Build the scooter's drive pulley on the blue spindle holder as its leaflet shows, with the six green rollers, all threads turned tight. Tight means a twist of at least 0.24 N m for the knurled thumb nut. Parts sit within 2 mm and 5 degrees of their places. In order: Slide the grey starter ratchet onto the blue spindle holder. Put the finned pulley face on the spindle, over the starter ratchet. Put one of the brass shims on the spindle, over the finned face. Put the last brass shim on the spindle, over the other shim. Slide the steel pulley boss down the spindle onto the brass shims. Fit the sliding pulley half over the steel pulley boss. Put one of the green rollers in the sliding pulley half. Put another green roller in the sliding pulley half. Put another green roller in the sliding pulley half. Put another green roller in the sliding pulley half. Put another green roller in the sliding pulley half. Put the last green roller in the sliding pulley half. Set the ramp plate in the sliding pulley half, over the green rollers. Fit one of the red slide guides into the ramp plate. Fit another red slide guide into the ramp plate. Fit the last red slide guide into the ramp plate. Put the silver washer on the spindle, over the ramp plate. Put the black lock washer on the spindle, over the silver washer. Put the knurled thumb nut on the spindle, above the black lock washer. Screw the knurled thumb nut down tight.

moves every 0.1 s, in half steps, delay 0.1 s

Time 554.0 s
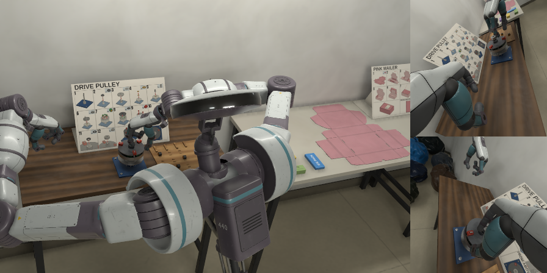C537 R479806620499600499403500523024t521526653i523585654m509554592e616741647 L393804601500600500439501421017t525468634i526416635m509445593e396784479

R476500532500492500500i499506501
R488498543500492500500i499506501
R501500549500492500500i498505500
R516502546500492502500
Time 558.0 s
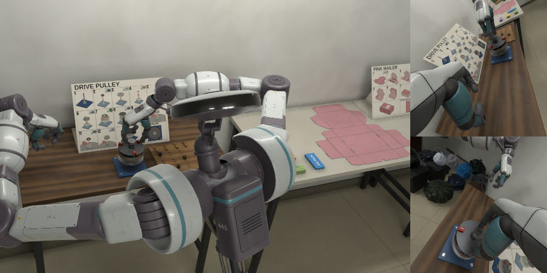C537 R474806629500600498404500471028t521526653i521594655m509554592e611741649 L393804601500600500439501421017t525468634i526416635m509445593e396784479

R526498533500496500500i501492499
R539500519500496500500i501491499e532496494
R544500502500494500500i501490499
R540500481500492500500i501489499
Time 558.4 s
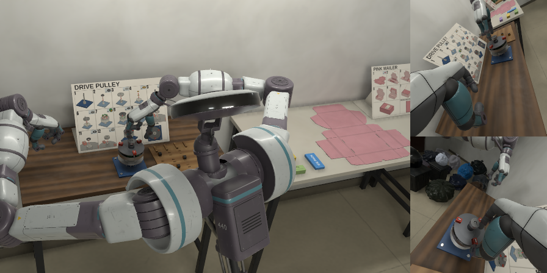C537 R479806635500600498405499468027t521526653i522591655m509554592e614742648 L393804602501600500439501421017t525468634i526416635m509445593e396784480

R531500465
R516500458500494498500i500499500
R499502461500494498500i499503500
R482502468500492500500i499506501
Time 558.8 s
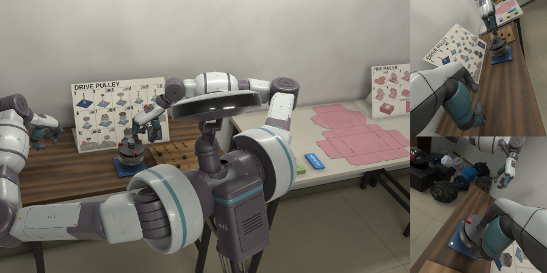C537 R484806629500600499407500464023t521526653i523584654m509554592e619742647 L393804601500600500439501421017t525468634i526416635m509445593e396784480

R469502478500494500500
R463500493500494500500i499505501e458496508
R462500509498494500500i499506500
R467500524500494500500i499506500
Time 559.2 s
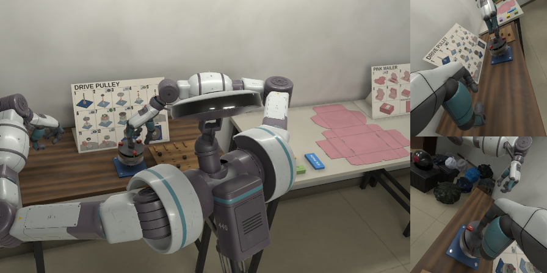C537 R478806625500600499408500460024t521526653i523587655m509554592e613742648 L393804602500600500439500421017t525468634i526416635m509445593e396784480

R475500536500496500500i498505500
R486500542500496500500
R500500543500496500500i499498500
R517500540500494500500i500496500
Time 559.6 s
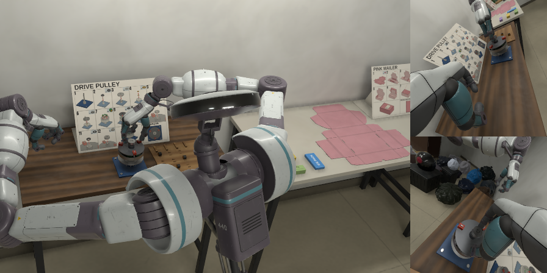C537 R473806631501600498410500456029t521526653i521596655m509554592e608743649 L393804602500600500439501421017t525468634i526416635m509445593e396784479

R529500528500494500500i500495500
R538502513500494500500i501493499e536498494
R542502495500494500500i501490499e534496494
R537500476500492500500i501490499e534498494
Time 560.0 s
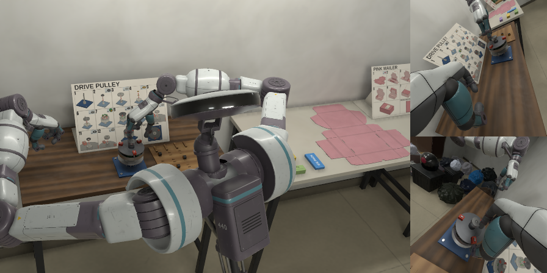C537 R478806637500600498411499454029t521526653i521595655m509554592e611744649 L393804602501600500439501421017t525468634i526416635m509445593e396784479

R530500457i501490499e521502496
R513500452500490500500e506498499
R494502458500492498500i499502500
R475502469500492498500i499504501
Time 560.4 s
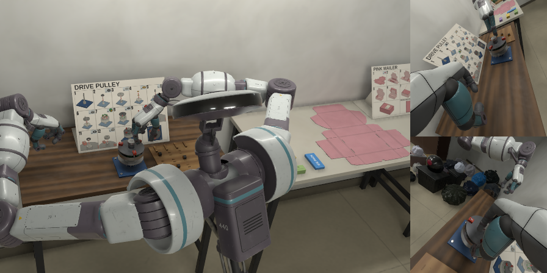C537 R483806629500600498414499450024t521525653i523585654m509554592e616743647 L393804601500600500439501421017t525468634i526416635m509445593e396784480

R466502484500494498500i499505501
R464500499500494500500
R465498514500494500500i499505500
R469500527500494502500i499505500
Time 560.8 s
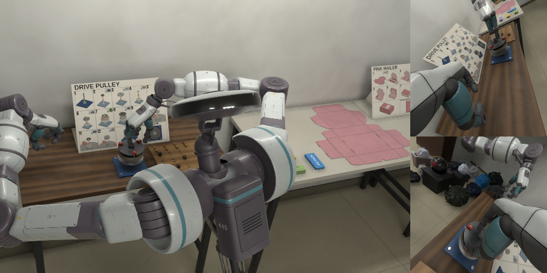C537 R476806627501600499417500445026t521526653i523591655m509554592e607744649 L393804601500600500439501421017t525468634i526416635m509445593e396784479

R475502538500496500500i499502500
R488502543500496500500i499499500
R502500543500496500500i499496500e500500500
R522500535500494500500i500495499e514498499
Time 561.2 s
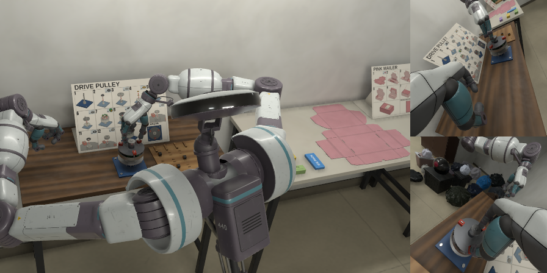C537 R473807633501600498418500442029t521526653i521595655m509554592e604745650 L393804602500600500439501421017t525468634i526416635m509445593e396784479

R534498523500494500500i500494499e527498497
R542500506500494500500i500492499e533500496
R543500488500494500500i501489499
R538502468500492498500i501489499
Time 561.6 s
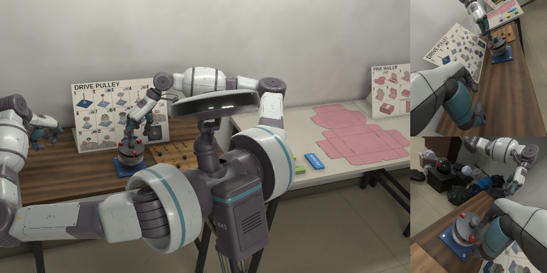C537 R478806638500600499420499440028t521526653i521594655m509554592e608745649 L393805602501600500439501421017t525468634i526416635m509445593e396784479

R529502453500490498500i500495499
R506500454500490498500
R487502463500492498500i499502500
R470502476498492500500i499504501
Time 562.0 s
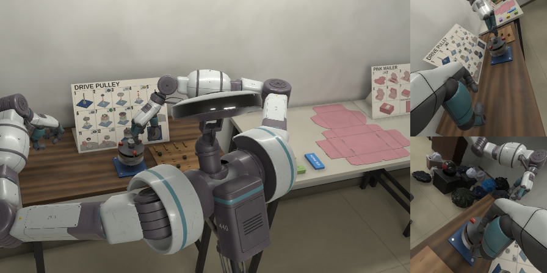C537 R482806629501600499423500436024t521526653i523585654m509554592e610745649 L393804601500600500439501421017t525468634i526416635m509445593e396784479

R464502487498494500500i499505501e462500505
R463500503500494500500i499506501e460498505
R465500514502496500500i498509501e458494505
R474500518500498500500i498507501e479502502
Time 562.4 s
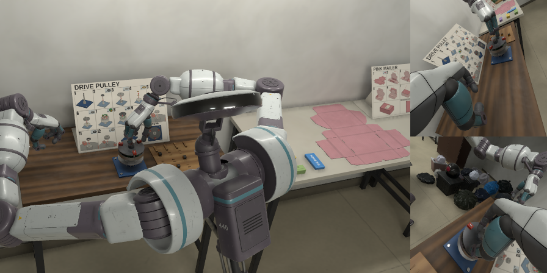C537 R475806628501600499427500432027t521526653i523592655m509554592e603745650 L393804601500600500439501421017t525468634i526416635m509445593e396784479

R488502512i498502500e494500501
Ri499499500
hold
Ri500497500
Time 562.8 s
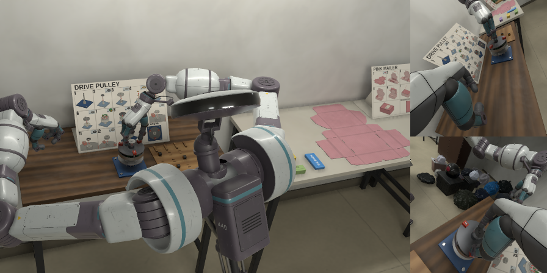C537 R473807629501600498427499432028t521526653i521595655m509554592e601745650 L393804602501600500439501421017t525468634i526416635m509445593e396784479

Ri500496499
R499500504i500495499
R494500513500498500500i500495499
R490500523i500494499
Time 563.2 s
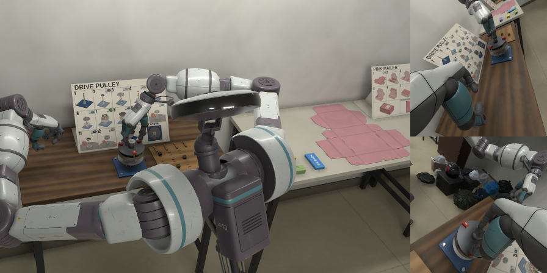C537 R473807630501600498427499432028t521526653i521594655m509554592e601745650 L393804601500600500439501421017t525468634i526416635m509445593e396784479

R492500533
R501500537i500492499
R518500534i501491499
R530500524i501491499
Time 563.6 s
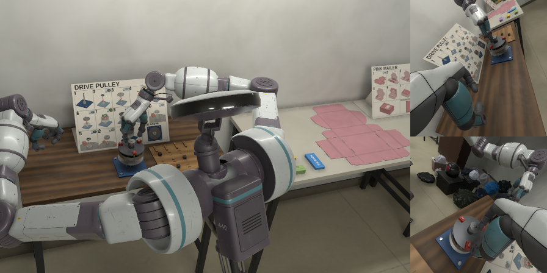C537 R473807636501600498427499432029t521526653i521595655m509554592e600746650 L393804602501600500439501421017t525468634i526416635m509445593e396784479

R541500512i501489499
R545502498i501485499
R544502482500496498500i502481499e535492496
R545502466i503477498
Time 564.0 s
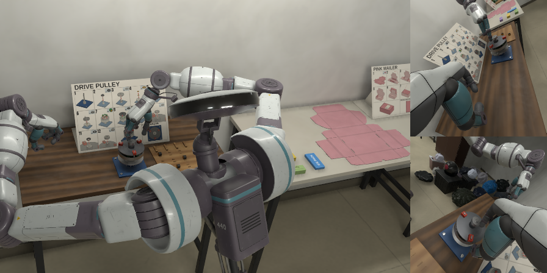C537 R476806638500600499425499434033t521526653i520603655m509554592e605746650 L392805602501600500439501421017t525468634i526416635m509445593e396784479

R540502448i504474497
R538504438i504472496
R543504435i504472496
R510490492502498500500t500494500i503479497 B500500500
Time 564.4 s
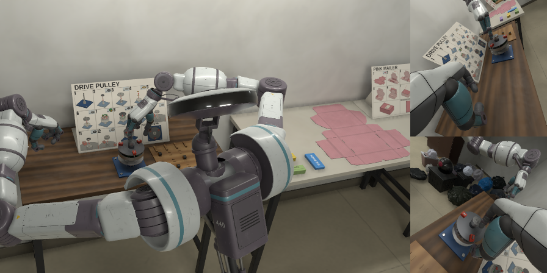C537 R477806638498600500420499440030t521525653i520598655m509554592e610745649 L392806603501600500439500421017t525468634i526416635m509445593e396784480

R509490494i504479496
Ri502489497
Ri498512502
Ri497517503
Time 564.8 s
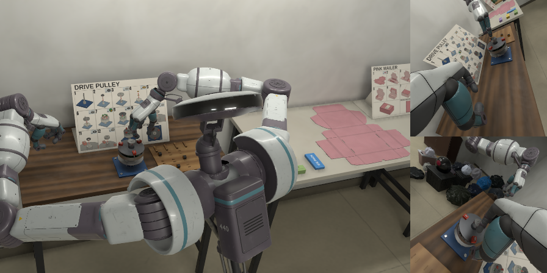C537 R480804636497600501420499440026t521520653i524578652m509554592e611745649 L394803601500600501438501421017t525468634i526416635m509445593e396784480

Ri498515502
Ri499511501
Ri499512501
Ri499513501
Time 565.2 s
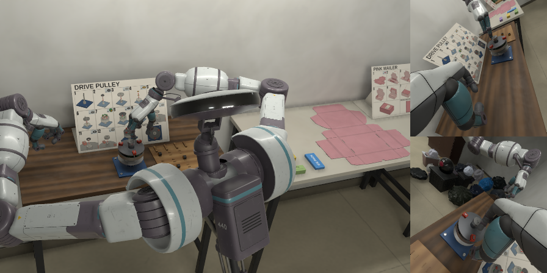C537 R479805638498600501422499438032t521520653i522589654m509554592e610745649 L393804602500600500439500421017t525468634i526416635m509445593e396784480

Ri499513501
Ri499514501
Ri498516501
R497500495t500503500i499505501
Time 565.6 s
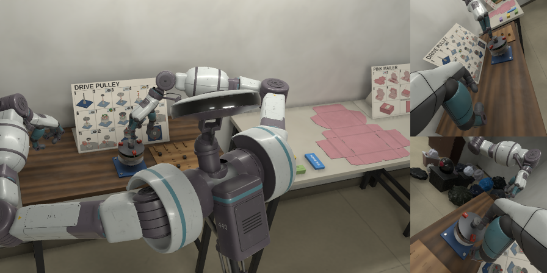C537 R479805638498600501422499438033t521519653i522590654m509554592e610745649 L393804602500600500439500421017t525468634i526416635m509445593e396784480

R495494493t500506500i500501501e496488501
R495486493t500505500i500498500e496488501
R492484490500498500500t501508499i501493499m500500497e496490501
R492490488500494500500t500502500i500501500m499500500
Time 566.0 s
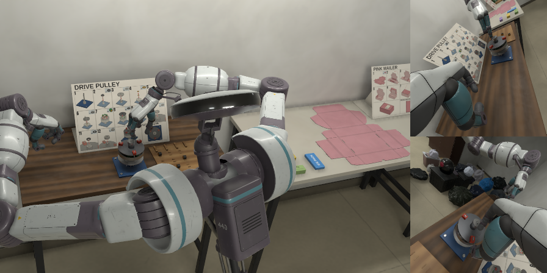C537 R478803636498600501422499437026t522525653i522588655m509554592e609744649 L393804602500600500439501421017t525468634i526416635m509445593e396784480

R487496483500488500500
R482500476498486500500
R477500471500484500500m500500501
R475500469500484500500
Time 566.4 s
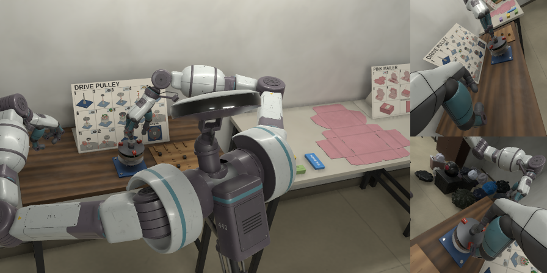C537 R476802633498600500427499432026t522526653i522590655m508554592e605744650 L393804602500600500439500421017t525468634i526416635m509445593e396784480

R479500470500484500500
R482504474500486500500
R489510484500490500500
R492516488500494500500e484500501
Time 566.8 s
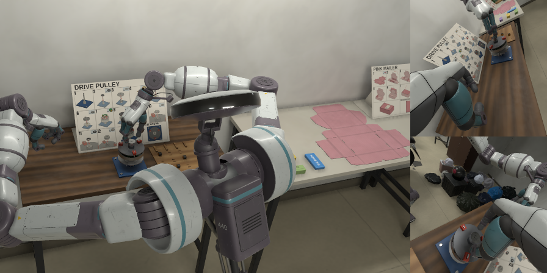C537 R471803627498600501435499424026t521526653i522590655m508554593e599745650 L393804602500600500439500421017t525468634i526416635m509445593e396784480

R497520495500496500500
R498520498
R500516500
hold
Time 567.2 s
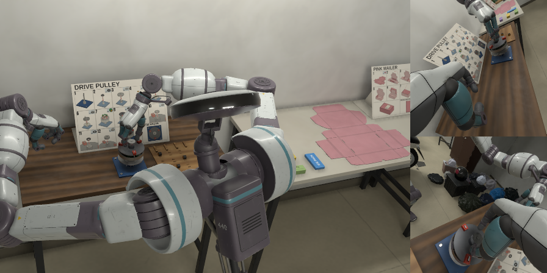C537 R471807626498600500437499423026t521526653i522590655m508554593e597747651 L393804602500600500439501421017t525468634i526416635m509445593e396784480

hold
hold
R504498503
R505496507
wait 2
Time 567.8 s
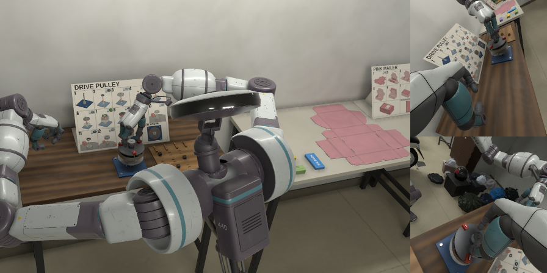C537 R471807627498600501436499423026t521526653i522590655m508554593e597747651 L393804602500600500439501421017t525468634i526416635m509445593e396784480

hold
Rt500502500i500498500
Rt500505500i500495500
Rt500505500
Rt500505500i501495500
Rt500504500i501495500
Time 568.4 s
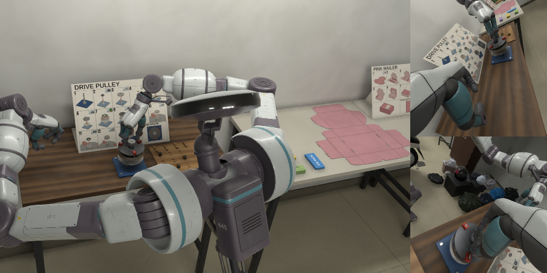C537 R471806627498600500436499423020t522530653i522586655m508554593e597747651 L393804602500600500439501421017t525468634i526416635m509445593e396784480

Rt500504500i501495500
Rt499504500i500495500
Rt500504500i499500500
Rt500505499i500494499
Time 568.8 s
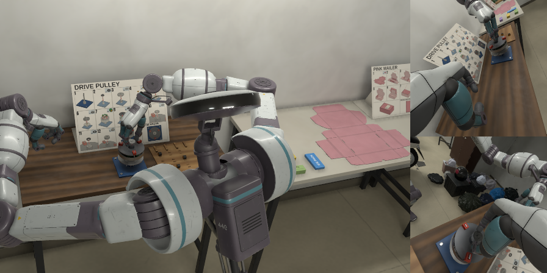C537 R471806627498600500436499423015t521533654i523582655m508554593e597747651 L393804602500600500439501421017t525468634i526416635m509445593e396784480

Rt501516496i502483495m500500497
Rt503526491i505472490m500499496
Rt503527490i505471489
R500500500500504500500t503528490i505470489m500500496
R500498500498520500500m500500496
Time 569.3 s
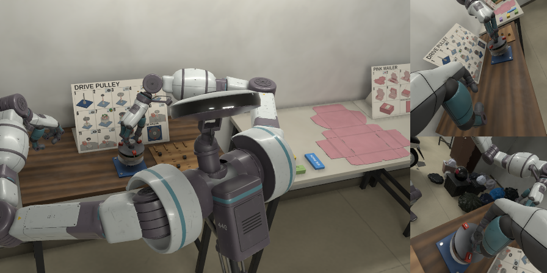C537 R471807627498600500436499423011t521535653i523580654m508554589e597747651 L393804602500600500439501421017t525468634i526416635m509445593e396784480

R502498502498536500500i505471490m500500496
R500498502500546502500t504529491m500500496
R500498502500550502500e539478497
R499500504500550502500t507529491m500500496
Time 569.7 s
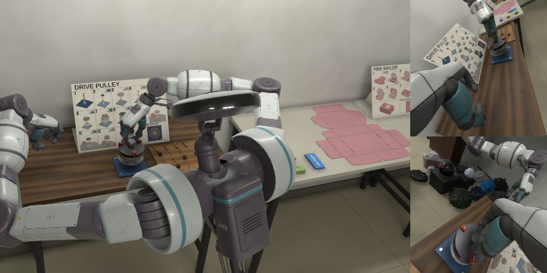C537 R471806627498600500420498440011t518535653i524580655m509554584e602746650 L393804602500600500439501421017t525468634i526416635m509445593e396784480

R499500504500548502500
R499500506500538502500t509528491m500501497
R499498506500526502500
R501500504500518500500
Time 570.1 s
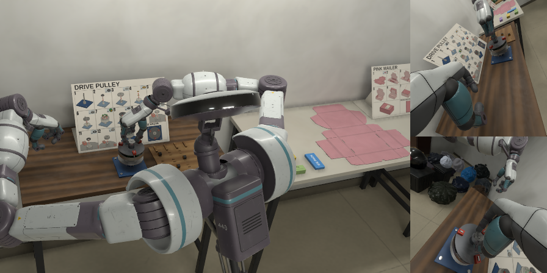C537 R471806627498600499406498467010t517536653i524579655m509555580e608742649 L393804602501600500439501421017t525468634i526416635m509445593e396784480

R502500502502518500500t511528491i504473490m500501499
R502500502502518500500
R502500502500518500500e506488499
R502500502500518500500
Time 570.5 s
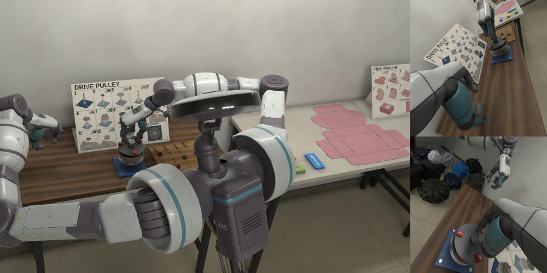C537 R471806627498600500403498476010t517537652i525579655m508556579e609741649 L393804602501600500439501421017t525468634i526416635m509445593e396784480

R502500502500518500500
R502500500500518500500t513528491
R502500500500518500500
R502500500500518500500
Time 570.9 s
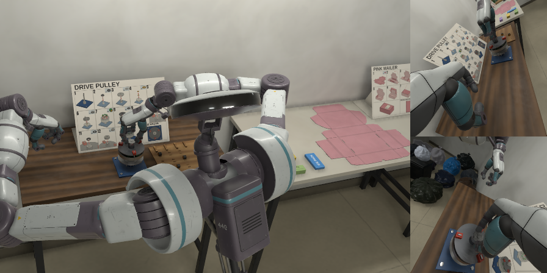C537 R471806627497600500401497487010t516537652i525579655m508556579e610740649 L393804602501600500439501421017t525468634i526416635m509445593e396784480

R502500502500518500500t515528491
R500500500500496500500
Rt516528490
hold
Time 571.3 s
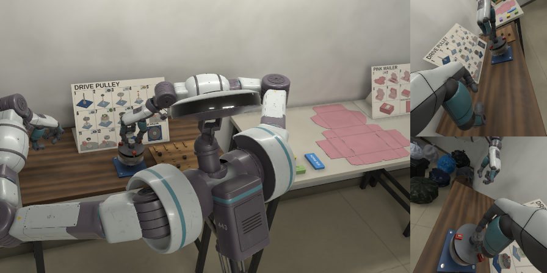C537 R471806627497600500401497489010t517536652i525579655m508556579e610740649 L393804602500600500439501421017t525468634i526416635m509445593e396784480

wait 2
Rt510518496i501484495
Rt502503499i500497499
Rt500499500i500501500
hold
Rt501500500i500501500
